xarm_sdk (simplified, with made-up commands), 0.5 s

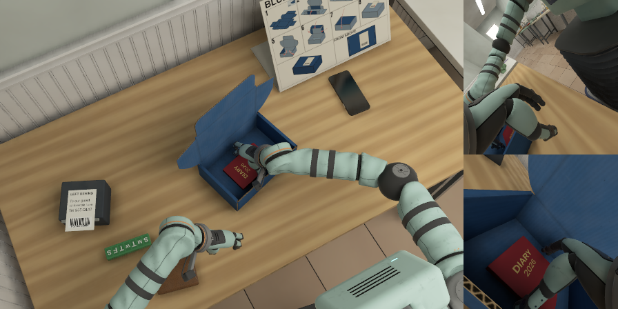R 620 60 22, 0 0 -100, 89 45 0, 81, tips 13 -15 100, 18 91 103, 3 95 102. L 379 199 127, 0 0 -100, 0 100 0, 40, tips 13 -13 105, 18 -66 106, 4 -66 105. Base. Camera 103 243 1323, 39 -10 -91, -29 -96 -2
right.set_servo_cartesian([619.7, 59.8, 22.1, 180.0, 0.0, 116.8])
right.set_gripper_position(850)
right.move_thumb(13.4, -15.4, 100.2)
right.move_index(17.5, 91.5, 103.2)
right.move_middle(3.4, 95.1, 102.3)
left.set_servo_cartesian([379.2, 198.8, 127.3, 180.0, 0.1, -180.0])
left.set_gripper_position(424)
left.move_thumb(12.8, -12.7, 104.7)
left.move_index(17.9, -65.5, 105.6)
left.move_middle(3.5, -65.6, 105.3)
base.move(0.0, 0.0, 0.0)

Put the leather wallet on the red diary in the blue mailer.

right.set_servo_cartesian([620.2, 60.6, 104.1, 180.0, -0.1, 116.9])
right.move_thumb(12.4, -15.4, 100.2)
right.move_index(17.8, 95.2, 100.6)
right.move_middle(3.4, 95.2, 102.2)
left.set_servo_cartesian([379.2, 198.7, 127.5, 179.9, 0.1, -180.0])
left.set_gripper_position(427)
left.move_thumb(13.1, -13.1, 104.6)
left.move_index(17.9, -65.7, 105.6)
